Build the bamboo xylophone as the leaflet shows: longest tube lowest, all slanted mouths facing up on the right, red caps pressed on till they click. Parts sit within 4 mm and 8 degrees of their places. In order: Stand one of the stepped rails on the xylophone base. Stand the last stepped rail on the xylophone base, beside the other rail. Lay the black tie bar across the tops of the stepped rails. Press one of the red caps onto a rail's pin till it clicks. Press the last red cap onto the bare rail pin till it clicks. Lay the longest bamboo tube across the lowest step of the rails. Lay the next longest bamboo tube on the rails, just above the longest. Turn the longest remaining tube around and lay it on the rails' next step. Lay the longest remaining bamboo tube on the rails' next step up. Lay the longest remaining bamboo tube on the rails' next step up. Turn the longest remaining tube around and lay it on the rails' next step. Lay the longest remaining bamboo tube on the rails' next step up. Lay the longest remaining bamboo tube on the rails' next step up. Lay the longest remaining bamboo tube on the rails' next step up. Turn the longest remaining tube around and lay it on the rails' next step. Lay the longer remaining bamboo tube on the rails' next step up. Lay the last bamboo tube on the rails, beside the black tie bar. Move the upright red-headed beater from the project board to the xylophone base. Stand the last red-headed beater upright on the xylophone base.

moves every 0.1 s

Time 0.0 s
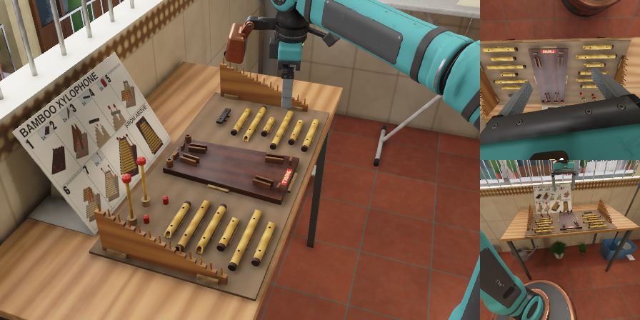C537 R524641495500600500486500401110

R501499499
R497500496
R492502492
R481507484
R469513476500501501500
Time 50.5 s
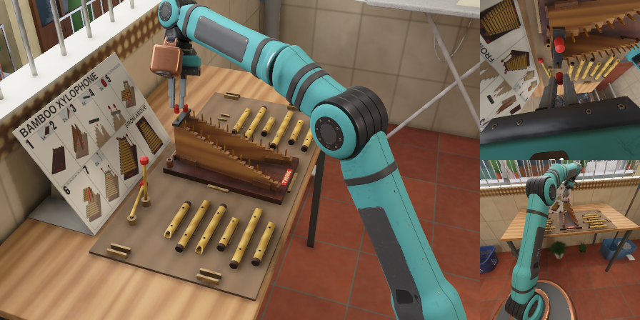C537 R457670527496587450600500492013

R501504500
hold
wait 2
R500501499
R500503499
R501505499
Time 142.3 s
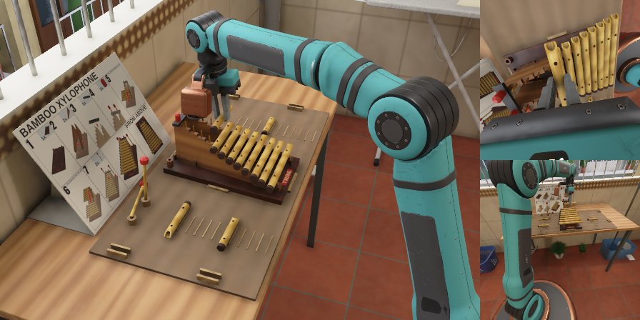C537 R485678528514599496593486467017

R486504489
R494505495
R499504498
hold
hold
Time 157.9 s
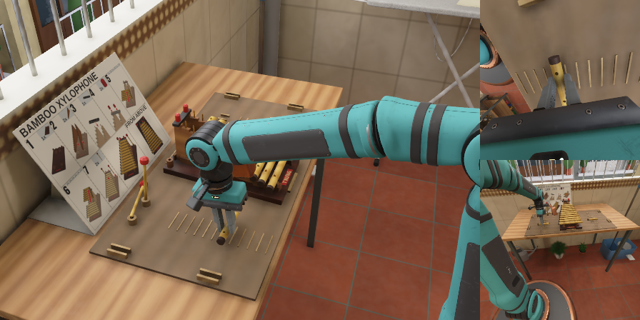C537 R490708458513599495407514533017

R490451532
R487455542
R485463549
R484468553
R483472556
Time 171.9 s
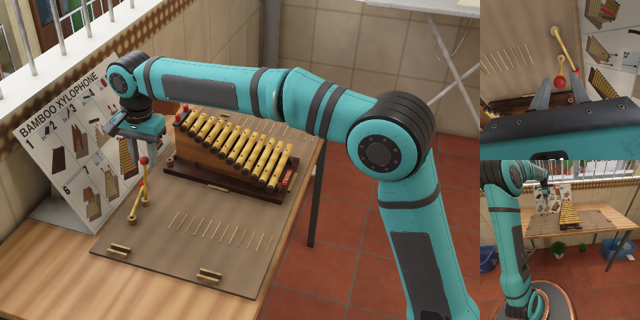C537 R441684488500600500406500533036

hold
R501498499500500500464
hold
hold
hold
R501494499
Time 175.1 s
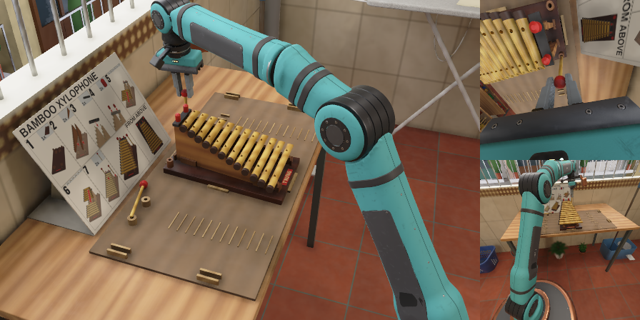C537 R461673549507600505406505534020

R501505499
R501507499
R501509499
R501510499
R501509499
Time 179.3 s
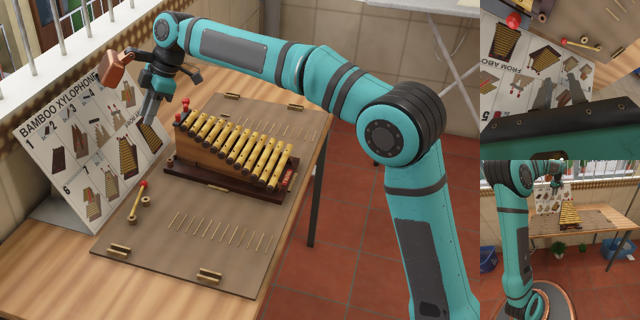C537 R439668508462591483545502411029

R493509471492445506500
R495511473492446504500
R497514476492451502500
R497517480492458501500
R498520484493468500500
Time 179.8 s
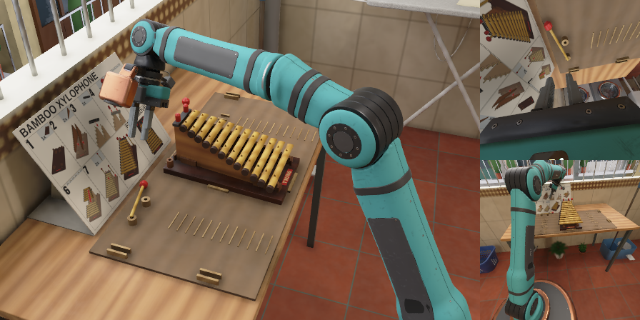C537 R436674497485585450596501472022

R498522488495478500500
R498528491497487499500
R498538495
R498546498
R499548500
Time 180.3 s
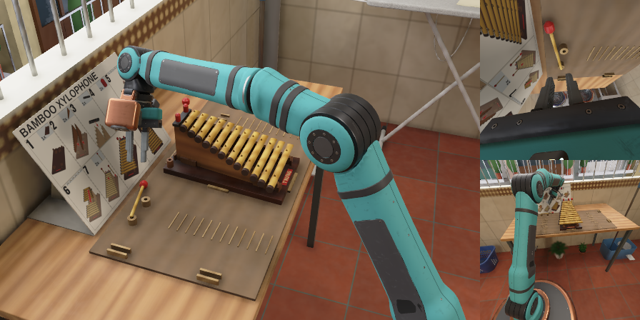C537 R434690493496583444600500494022

R500541501
R501530501
R501518501
R501510500
R500505499
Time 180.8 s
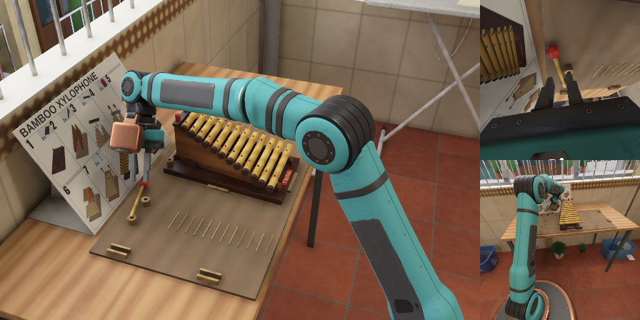C537 R434704494497583444600500494022

hold
hold
hold
R501506499
R501513499
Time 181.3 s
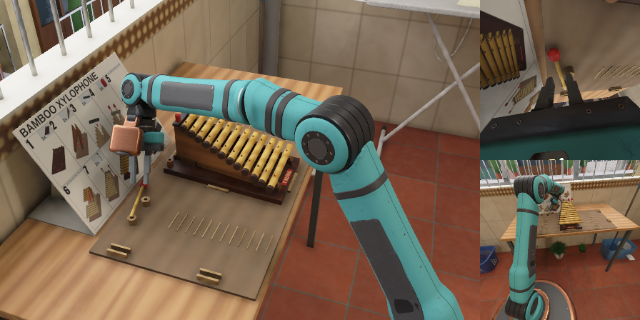C537 R434706494496583444600500493022

R501518499
R500517499
R500513499
R501508499
R501503499
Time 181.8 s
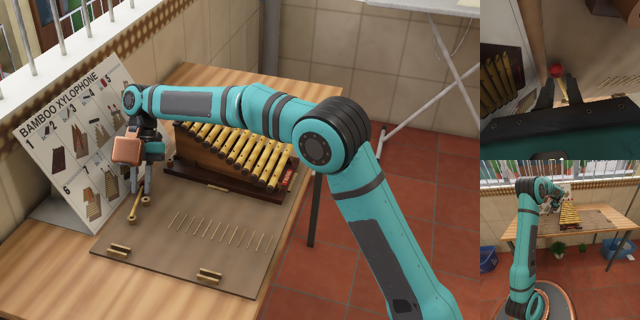C537 R434713494497583444600500493022

R501500499
hold
R501498499500500500478
hold
hold
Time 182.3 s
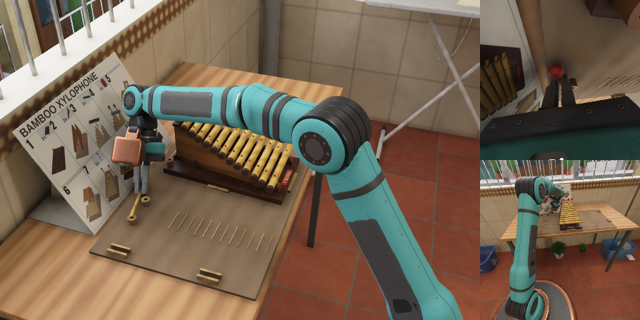C537 R434713494497583444600500493007

hold
R501496499501500500500
R501490499502500500500
R501481500506501499500
R502474501510502498500
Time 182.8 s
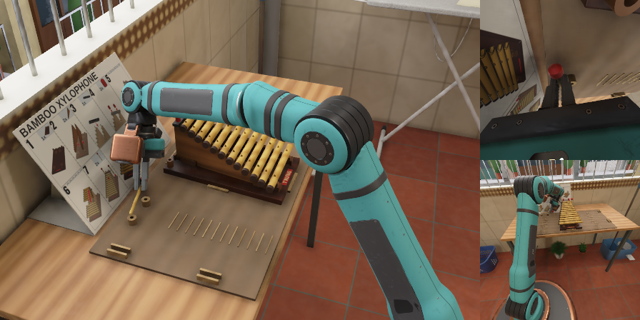C537 R434709494497585448600499493007

R503470502515502497500
R504469504519503496500
R505470506521503496500
R506471509522503496500
R507474510522503496500
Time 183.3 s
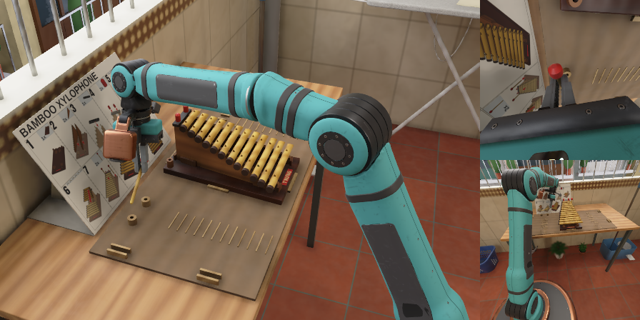C537 R436696497502597476599495487007

R507477511522503495500
R508480512521503495500
R508481512521503495500
R510482513521503496500
R510483513522503496500
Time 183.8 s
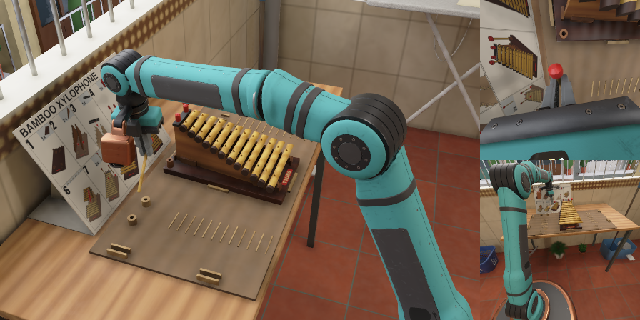C537 R440688503509599510598493480007

R510483514522503496500
R509484514522503495500
R509485514522503495500
R509485513522503495500
R510485514522503496500
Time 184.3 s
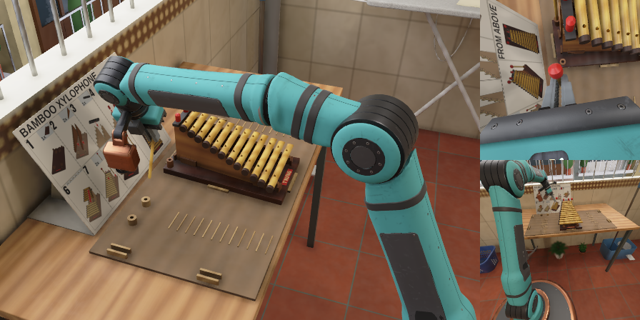C537 R444681510518588543596493472007

R510487514521503496500
R511489514521504495500
R511493514522504495500
R510496514522503495500
R509499512521503495500
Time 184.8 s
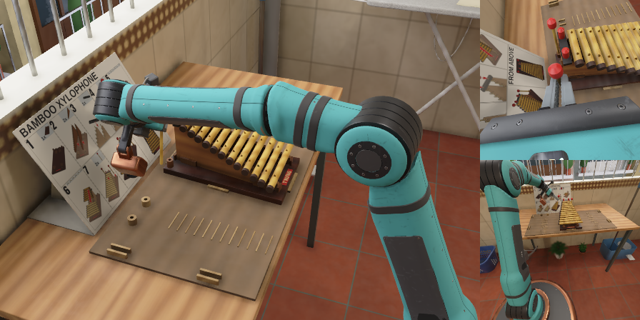C537 R449677518528567569594497465007

R508500510519503496500
R506502508517503496500
R505501505513502497500
R503501503509501498500
R502500501
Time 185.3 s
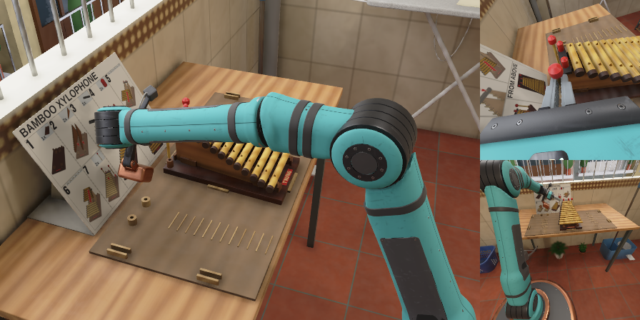C537 R451678521534549581592500462007

hold
R501499499
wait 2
R501500499
R501501499501500500500
R501503499
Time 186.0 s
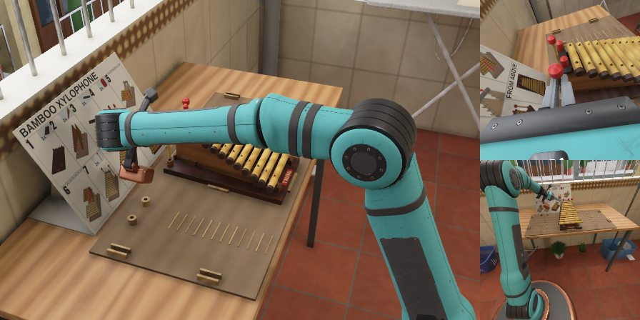C537 R451679521534548581592500462007

R501505499
R501508499
R501509499
R501510499
R501509499
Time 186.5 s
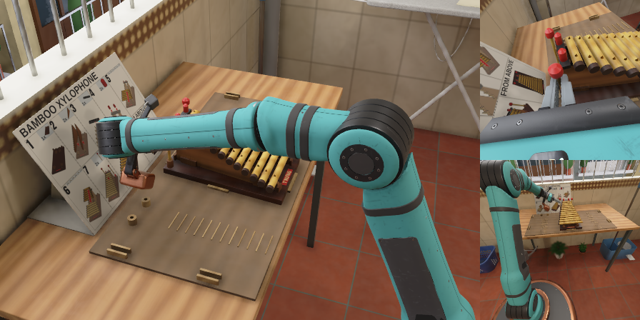C537 R451684521534548581592500462007

R501507499
R501504499
hold
hold
R501499499500500500513
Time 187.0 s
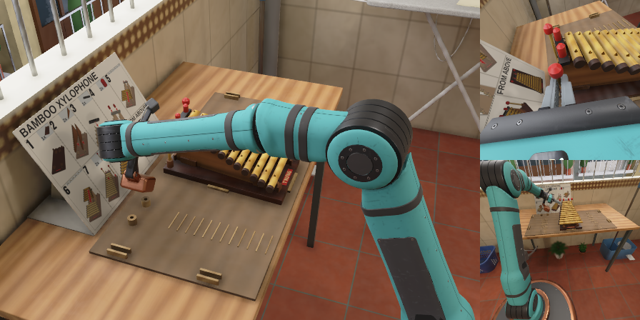C537 R451686521534548581592500462007

hold
hold
hold
R500498498
R499496495
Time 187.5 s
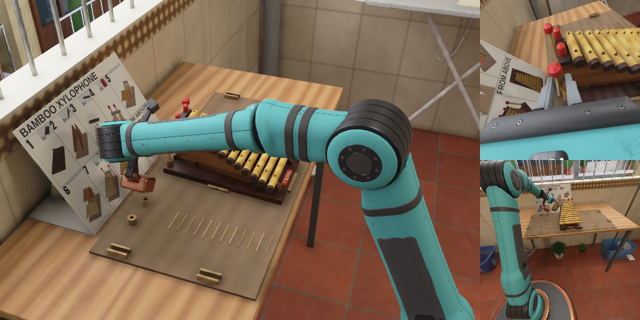C537 R451686521534548581592500462020

R497493489
R494488482499500501500
R492485476497500501500
R494480473492500503500
R499475471488500505500
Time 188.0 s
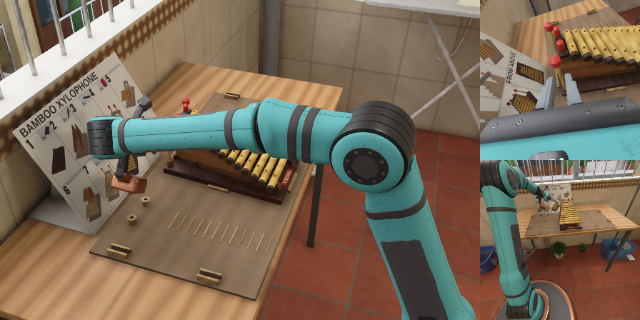C537 R448680512532554578592500462020

R505469473484500507500
R511465476481500508540
R514465479479500508540
R517464481479500508540
R516464482479500508540
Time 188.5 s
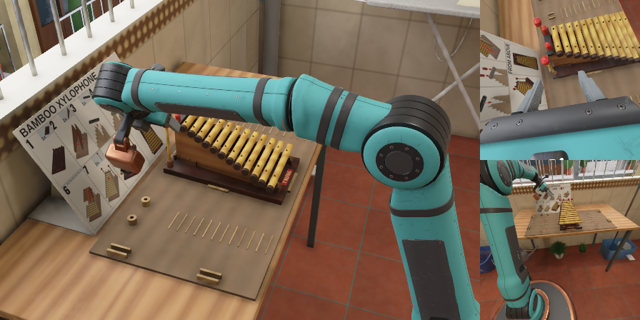C537 R453665501524578557593500462075

R517465482479500508540
R516467483479501508524
R515468483479501508500
R513471485479500508500
R511473485479500508500
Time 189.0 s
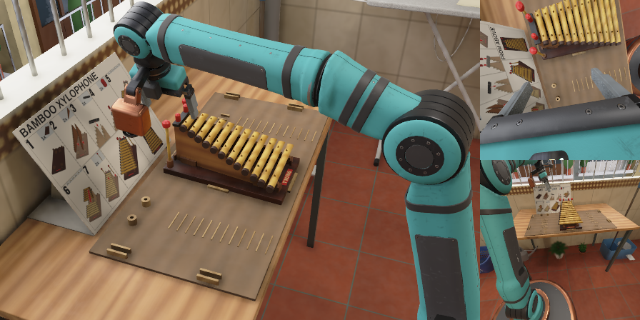C537 R459650493511595528592500462110

R510478487479500508500
R507482488480500508500
R505488491484500507500
R504491493488501505500
R502495496493501503500
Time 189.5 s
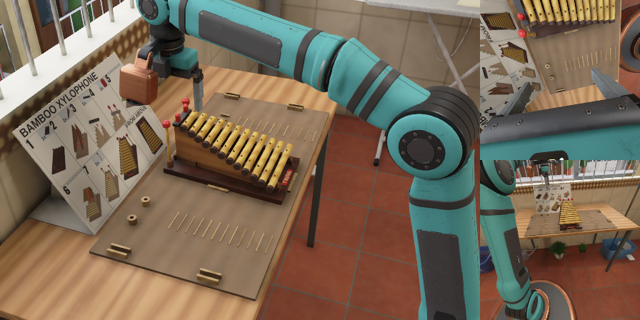C537 R461644489500600502592500462110

hold
R501499499499500500500
hold
hold
hold
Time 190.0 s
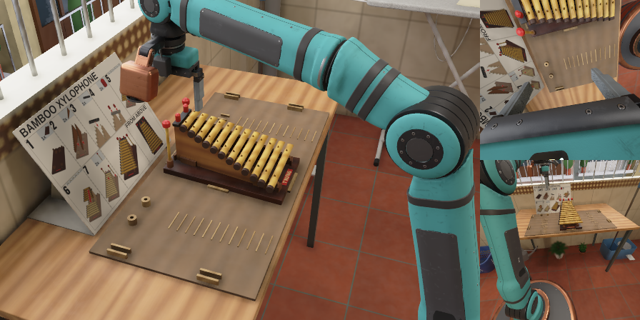C537 R461644489500600500592500461110

R501498499
hold
hold
hold
hold
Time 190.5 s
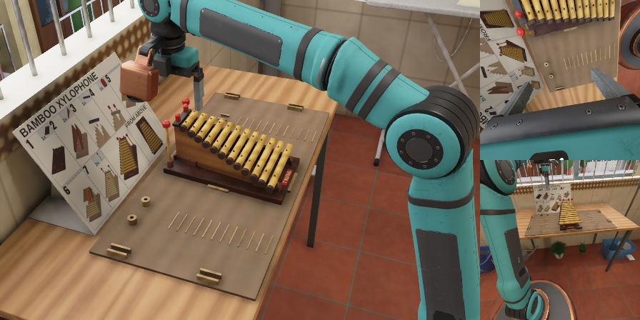C537 R461644489500600500592500461110

done
